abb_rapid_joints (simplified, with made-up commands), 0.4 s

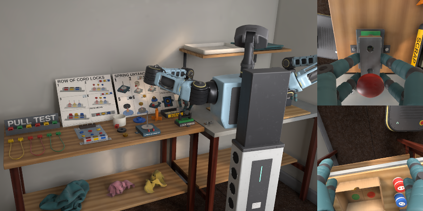R joints 42 136 -39 138 121 -75 -77, 259 -398 968, 0 0 -100, 0 100 0, 112, tips 19 -66 131, 19 66 131, -19 66 131, -19 -66 131. L joints 104 44 -105 106 -82 82 70, 457 156 887, -1 0 -100, 99 17 -1, 24, tips 18 20 130, 19 -20 130, -19 -20 130, -19 20 130. Torso joints 617. Base. Camera -1243 782 1540, 91 -24 -33, -25 -97 1
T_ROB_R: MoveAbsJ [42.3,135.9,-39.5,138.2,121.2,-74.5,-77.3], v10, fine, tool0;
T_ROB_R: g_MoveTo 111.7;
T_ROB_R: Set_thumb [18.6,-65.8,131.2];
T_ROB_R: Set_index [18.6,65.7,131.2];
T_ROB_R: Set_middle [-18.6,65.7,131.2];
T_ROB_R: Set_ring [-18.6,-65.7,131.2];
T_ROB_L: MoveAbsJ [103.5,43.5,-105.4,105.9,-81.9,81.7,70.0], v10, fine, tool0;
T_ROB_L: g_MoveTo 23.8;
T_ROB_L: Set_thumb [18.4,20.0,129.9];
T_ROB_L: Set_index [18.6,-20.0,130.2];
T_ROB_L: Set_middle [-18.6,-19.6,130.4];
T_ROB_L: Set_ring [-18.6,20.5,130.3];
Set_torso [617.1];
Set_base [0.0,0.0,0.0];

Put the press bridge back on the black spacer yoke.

T_ROB_L: MoveAbsJ [102.3,43.5,-106.0,106.0,-83.2,80.4,70.3], v30, fine, tool0;
T_ROB_L: g_MoveTo 8.9;
T_ROB_L: Set_thumb [18.4,3.0,123.9];
T_ROB_L: Set_index [18.6,6.1,118.8];
T_ROB_L: Set_middle [-18.6,7.6,118.1];
T_ROB_L: Set_ring [-18.6,-5.7,118.7];
Set_base [0.0,0.1,0.0];
